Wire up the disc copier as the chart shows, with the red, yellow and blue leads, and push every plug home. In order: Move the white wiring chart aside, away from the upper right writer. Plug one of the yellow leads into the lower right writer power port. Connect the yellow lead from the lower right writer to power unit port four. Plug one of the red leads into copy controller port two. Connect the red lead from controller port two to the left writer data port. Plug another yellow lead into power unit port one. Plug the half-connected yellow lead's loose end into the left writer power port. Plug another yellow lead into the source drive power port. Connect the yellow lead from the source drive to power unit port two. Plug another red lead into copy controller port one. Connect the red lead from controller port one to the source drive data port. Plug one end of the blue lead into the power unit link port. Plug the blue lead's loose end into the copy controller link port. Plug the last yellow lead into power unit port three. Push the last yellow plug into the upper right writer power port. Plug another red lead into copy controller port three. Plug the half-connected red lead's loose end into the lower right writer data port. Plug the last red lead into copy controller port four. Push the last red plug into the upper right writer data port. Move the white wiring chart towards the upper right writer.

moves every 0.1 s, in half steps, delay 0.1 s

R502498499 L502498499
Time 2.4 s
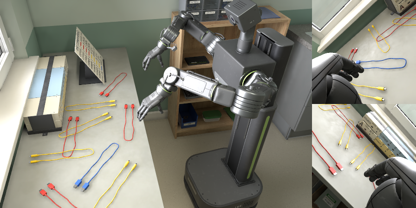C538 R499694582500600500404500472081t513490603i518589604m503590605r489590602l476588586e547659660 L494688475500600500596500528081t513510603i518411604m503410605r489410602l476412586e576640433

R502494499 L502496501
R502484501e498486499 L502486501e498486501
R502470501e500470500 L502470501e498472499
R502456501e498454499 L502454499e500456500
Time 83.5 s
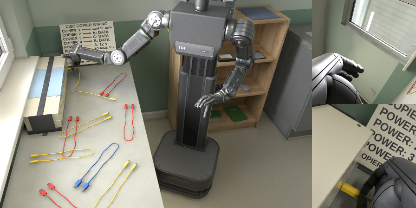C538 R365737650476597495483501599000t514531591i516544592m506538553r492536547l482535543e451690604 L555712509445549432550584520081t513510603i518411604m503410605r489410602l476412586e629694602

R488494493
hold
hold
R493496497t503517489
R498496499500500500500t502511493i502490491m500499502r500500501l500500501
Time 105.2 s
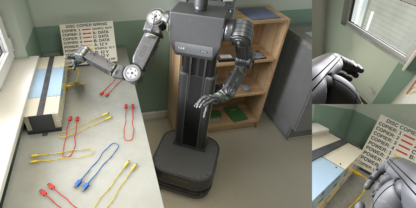C538 R380705605459591510475478594012t514522590i514557591m505536562r492533556l482533550e474690554 L554712508445549433551584520081t513510603i518411604m503410605r489410602l476412586e629694602

R469434436553442545500e559580602
R488452399552430544500e569576619
R514476366549418539500e577568633
R544506337547406533500e582554648
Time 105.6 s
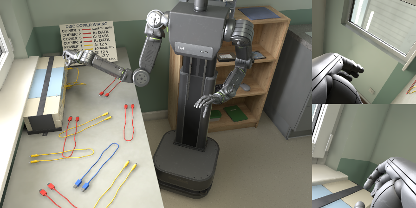C538 R373693595432571519457441569012t514522590i514557591m505536562r492533556l482533550e483703571 L554712508445549433551584520081t513510603i518411604m503410605r489410602l476412586e629694602

R583534315546394526500e582538659
R629554295549382523500e579520666
R688566283553370525500e569500669
R750572288552360527500e557482666
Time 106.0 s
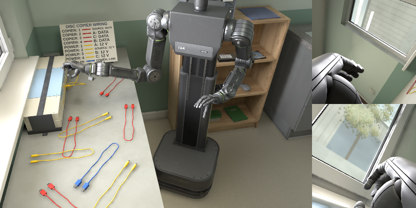C538 R385695561417556490444419514012t514522590i514557591m505536562r492533556l482533550e498711598 L554712508445549433551584520081t513510603i518411604m503410605r489410602l476412586e629694602

R804574316547356529500
R838570366534358528500
R843558424521368523500
R825538477508382514500
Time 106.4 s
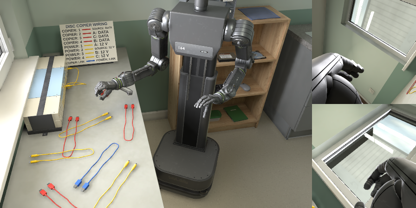C538 R436708525438553442477417449012t514522590i514557591m505536562r492533556l482533550e509707625 L554712508445549432550584520081t513510603i518411604m503410605r489410602l476412586e629694602

R785518513499400504500
R732502533494420498500
R673494535493440497500
R611492528493460495500
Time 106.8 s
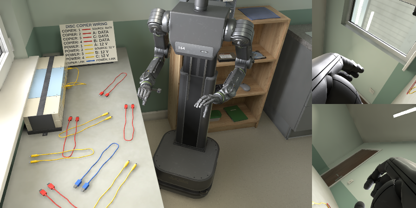C538 R491713524480552417517418445012t514522590i514557591m505536562r492533556l482533550e513697643 L555712509445549432550584520081t513510603i518411604m503410605r489410602l476412586e629694602

R556494516495478496500
hold
hold
R500500500500498500500
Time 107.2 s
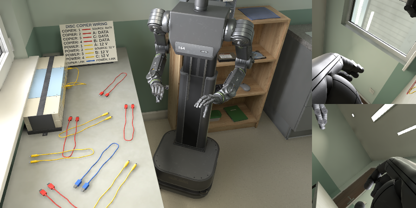C538 R506711527495549413524416451012t514522590i514557591m505536562r492533556l482533550e514694647 L555712509445549432550584520081t513510603i518411604m503410605r489410602l476412586e629694602

hold
hold
hold
R499500497
R497502497
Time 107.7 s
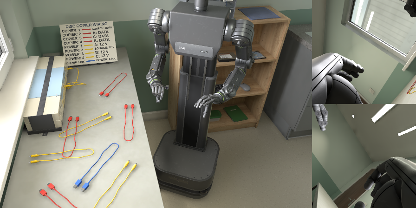C538 R506711528496549413525416452012t514522590i514557591m505536562r492533556l482533550e513694647 L555712509445549432550584520081t513510603i518411604m503410605r489410602l476412586e629694602

hold
hold
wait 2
Li499500500m500508500r500503501
Li497500500m500529494r500520500l501510505
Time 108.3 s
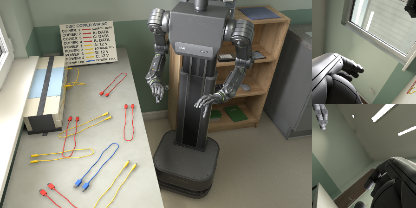C538 R506712527496549413525416452012t514522590i514557591m505536562r492533556l482533550e513694647 L555712509445549432550584520081t513510603i518411604m503410605r489410602l476412586e629694602

Li496500500m501546476r501549484l504536503
Li496500500m502541464r502550462l506553484
Lm503522468r501531456l504542461
Lr501509470l502517465
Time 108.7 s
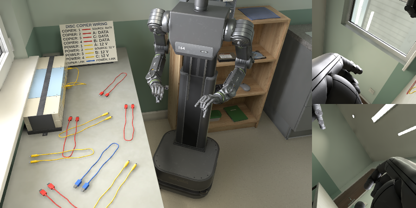C538 R506712527496549413525416452012t514522590i514557591m505536562r492533556l482533550e513694647 L555712509445549432550584520064t513510603i514411604m504457583r490458586l480450588e629694602

Lm500502494l500501481
Lm500501495r501500496l500498495
Ll500499497 B500500498
B500501492
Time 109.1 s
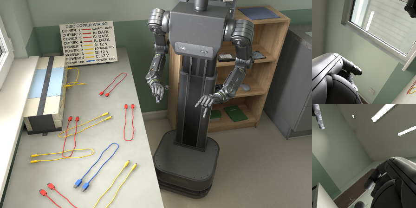C538 R506712527496549413525416452012t514522590i514557591m505536562r492533556l482533550e513694647 L555712509445549432550584520060t513511603i513412604m505464565r491467556l482467553e629694602

Ll501501498 B501503482
B501504470
B501505459
B502506449
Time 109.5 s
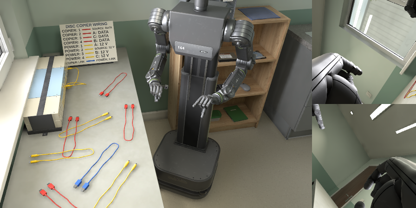C538 R503712530492549413522416450012t514522590i514557591m505536562r492533556l482533550e516694649 L551712508442549435551584517060t513511603i513412604m505464562r492466555l482467550e631694598

B503507440
B503508433
B503509428
B503509425
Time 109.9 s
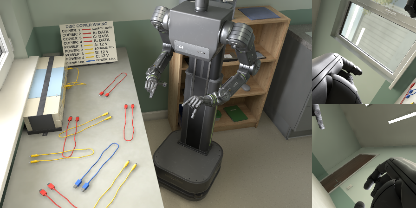C538 R494712539476549416513416447012t514522590i514557591m505536562r492533556l482533550e529694653 L538712509431549447554584508060t513511603i513412604m505464562r492466555l482468550e632694583

B503509423
B503509423
B503509425
B503509429
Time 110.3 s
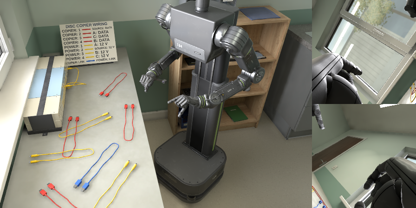C538 R486712553458549424500416446012t514522590i514557591m505536562r492533556l482533550e546694656 L521712514421549464554584495060t513511603i513412604m505464562r492466555l482468550e630694564

B503508434
B503507441
B502506450
B502505460
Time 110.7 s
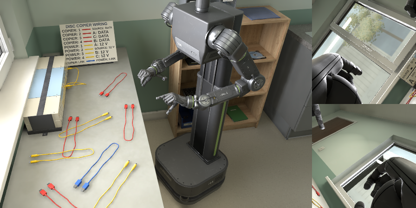C538 R481712566443549434489416447012t514522590i514557591m505536562r492533556l482533550e561694655 L508712521415549481552584485060t513511603i513412604m505464562r492466555l482468550e625694548

B501503471
B500502482
B500501492
B500501492
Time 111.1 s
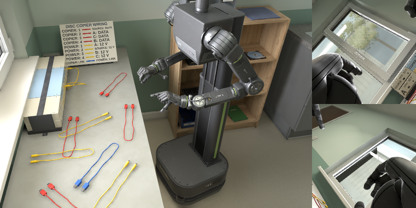C538 R480712572437549440484416448012t514522590i514557591m505536562r492533556l482533550e568694654 L502712525414549489550584480060t513511603i513412604m505464562r492466555l482468550e621694541

B499502483
B498503471
B498505460
B497506450
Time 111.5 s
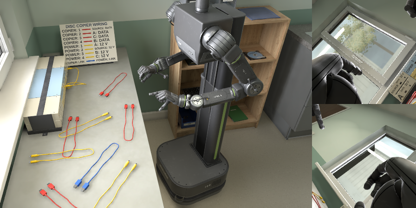C538 R480712576434549443481416449012t514522590i514557591m505536562r492533556l482533550e572694653 L500712528413549494549584477060t513511603i513412604m505464562r492466555l482468550e620694538

B496507441
B496508434
B496509428
B496509425
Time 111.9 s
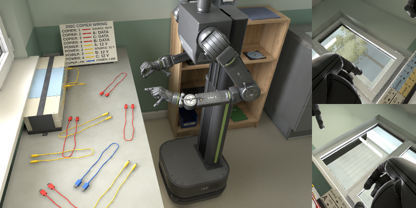C538 R482712589425549455473416453012t514522590i514557591m505536562r492533556l482533550e586694649 L494712538413549509544584469060t513511603i513412604m505464562r492466555l482468550e613694527

B496509423
B496509424
B496508426
B496508430
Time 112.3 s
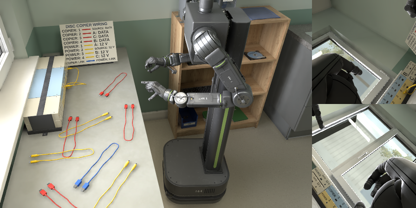C538 R489712606417549474463416460012t514522590i514557591m505536562r492533556l482533550e604694640 L488712553418549529536584459060t513511603i513412604m505464562r492466555l482468550e602694515

B496508435
B496507443
B497505453
B498504463
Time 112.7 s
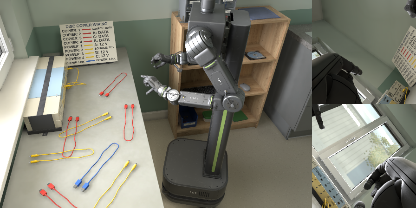C538 R497712618413549491456416469012t514522590i514557591m505536562r492533556l482533550e617694629 L486712567425549544527584453060t513511603i513412604m505464562r492466555l482468550e590694507

B498503473
B499502485
hold
hold
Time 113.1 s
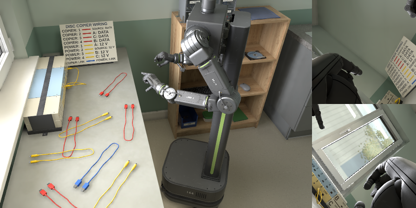C538 R502712623413549498453416472012t514522590i514557591m505536562r492533556l482533550e622694624 L486712573429549551523584451060t513511603i513412604m505464562r492466555l482468550e585694504

hold
hold
E501500
E513500
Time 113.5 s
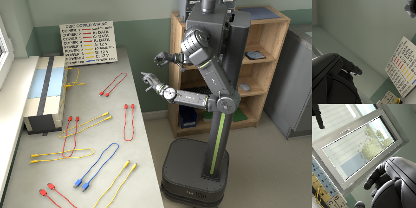C538 R502712623413549498453416472012t514522590i514557591m505536562r492533556l482533550e622694624 L486712573429549551523584451060t513511603i513412604m505464562r492466555l482468550e585694504

E537500
E568500
E599499
E625498
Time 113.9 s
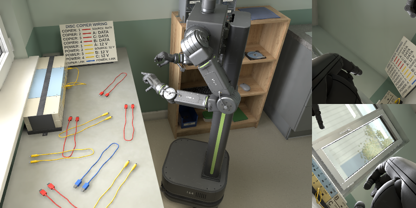C538 R502712623413549498453416472012t514522590i514557591m505536562r492533556l482533550e622694624 L486712573429549551523584451060t513511603i513412604m505464562r492466555l482468550e585694504

E643498
E652498
E651498
E640498
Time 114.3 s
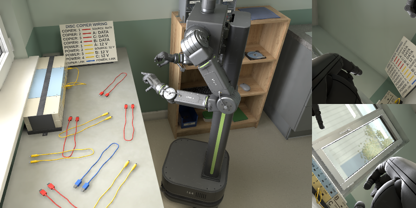C538 R502712623413549498453416472012t514522590i514557591m505536562r492533556l482533550e622694624 L486712573429549551523584451060t513511603i513412604m505464562r492466555l482468550e585694504

E619499
E590499
E556499
hold
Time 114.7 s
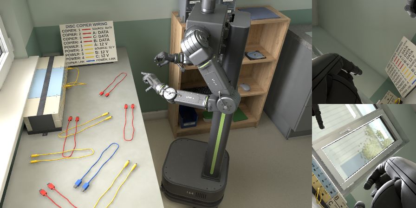C538 R502712623413549498453416472012t514522590i514557591m505536562r492533556l482533550e622694624 L486712573429549551523584451060t513511603i513412604m505464562r492466555l482468550e585694504

hold
hold
hold
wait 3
L493502496498498500500
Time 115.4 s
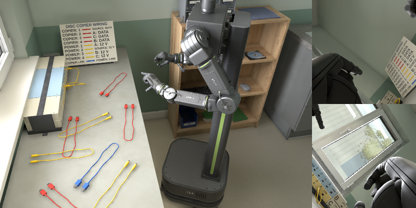C538 R502712623413549498453416472012t514522590i514557591m505536562r492533556l482533550e622694624 L486712573429549551523584451060t513511603i513412604m505464562r492466555l482468550e585694504

L471508485496490501500
L435518462491478504500e473522510
L394528436484464507500e453534516
L354532404476450507500e433544521
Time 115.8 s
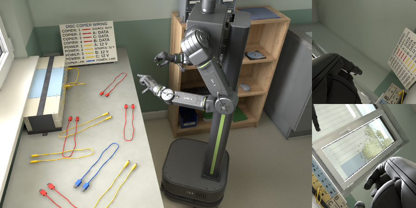C538 R502712623413549498453416472012t514522590i514557591m505536562r492533556l482533550e622694624 L479714569424550543526583450060t513511603i513412604m505464562r492466555l482468550e583696505

L323532369472436504500e413552531
L305526333473422500500e395554537
L300518302477412493500e377550545
L311514279482404481500e360542554
